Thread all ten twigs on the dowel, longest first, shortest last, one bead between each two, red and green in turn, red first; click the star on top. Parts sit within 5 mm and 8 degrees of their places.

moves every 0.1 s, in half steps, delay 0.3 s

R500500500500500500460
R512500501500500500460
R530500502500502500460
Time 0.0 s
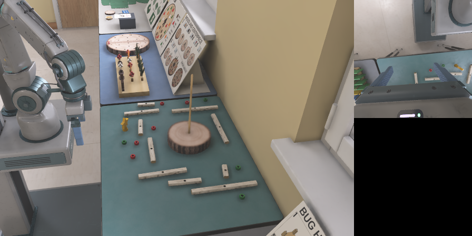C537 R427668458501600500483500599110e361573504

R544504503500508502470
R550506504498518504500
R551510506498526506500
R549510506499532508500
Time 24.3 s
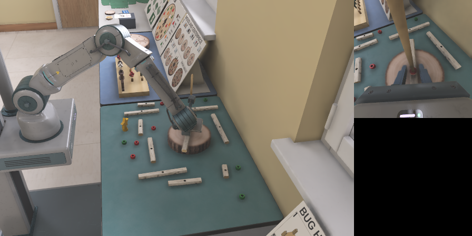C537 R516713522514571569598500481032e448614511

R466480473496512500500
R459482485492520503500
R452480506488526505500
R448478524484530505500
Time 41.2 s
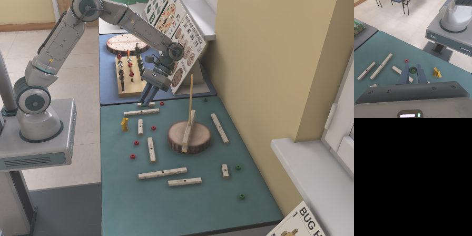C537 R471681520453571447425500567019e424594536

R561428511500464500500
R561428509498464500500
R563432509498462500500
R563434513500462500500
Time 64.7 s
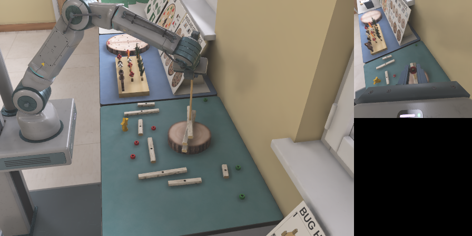C537 R516652522514571569598500481019e427592509

R500606500
R500606500500500500500
R500600500e538538501
R500588498
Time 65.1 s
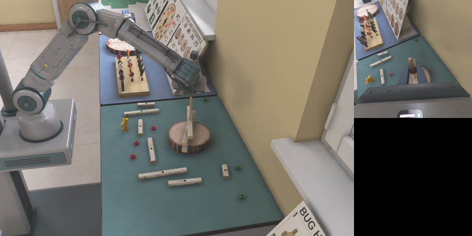C537 R516671522514571569598500481018e432595509

R500572500
R500548498
R500528500500500500514
hold
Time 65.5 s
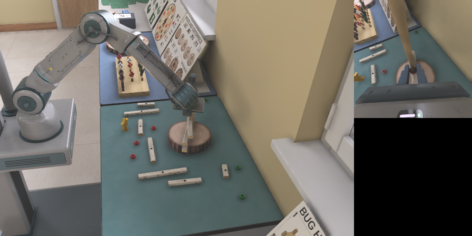C537 R516692522514571569598500481018e439603509

hold
hold
R498500500
hold
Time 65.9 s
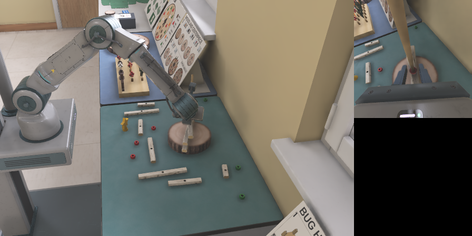C537 R516699522514571569598500481032e442606508

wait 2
R495492484500502500510
R488486469500506500500
R481484459500516500500
R479488457500524500500
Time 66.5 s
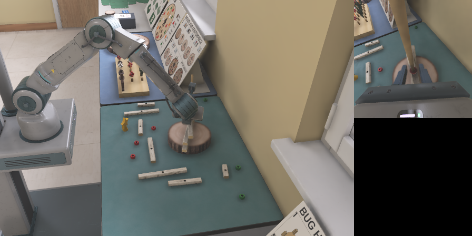C537 R516699522514571569598500481032e442606508

R472492450500532500500
R468496444500536500500
R467502440500538500500
R469508440500540500500
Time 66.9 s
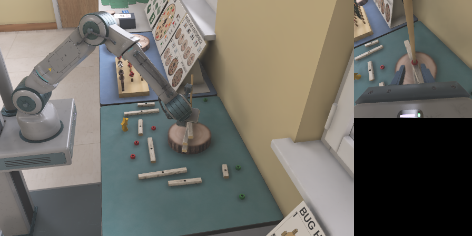C537 R513696514521571568596500470042e438601506

R471516440500540500500
R471520440500538500500
R474526442500538500500e489492493
R474528442500538500500
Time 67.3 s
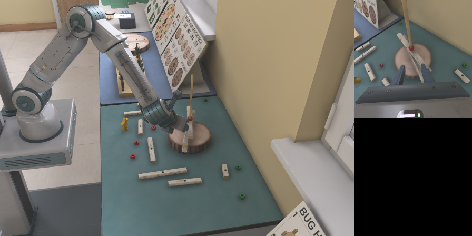C537 R506697502539570559584500445042e430595503

R476530444500538500500
R476534444500540500500
R476538446498540500500
R474538448498538500500
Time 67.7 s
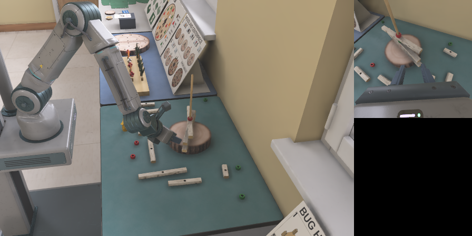C537 R500702489554570546565500424042e427593500

R474536454500536500500
R477536462500532500500
R480536469500524500500
R484536477500516500500
